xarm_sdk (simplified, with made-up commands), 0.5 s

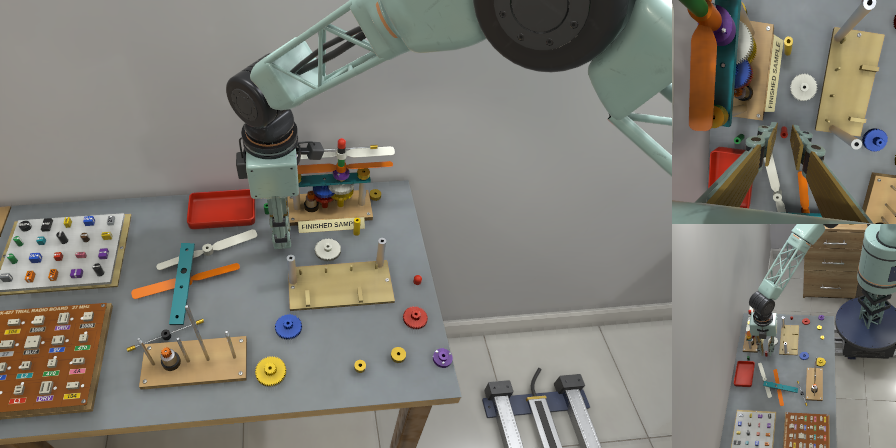R 297 -931 40, 0 0 -100, 50 86 0, 28. Base. Camera 600 -331 879, -37 -51 -78, -81 58 1
arm.set_servo_cartesian([296.8, -930.7, 40.4, -179.9, 0.0, 149.8])
arm.set_gripper_position(134)
base.move(0.0, 0.0, 0.0)

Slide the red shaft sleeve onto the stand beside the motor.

arm.set_servo_cartesian([296.8, -930.6, 40.5, -180.0, -0.2, 149.7])
arm.set_gripper_position(0)
base.move(0.0, -0.1, 0.0)
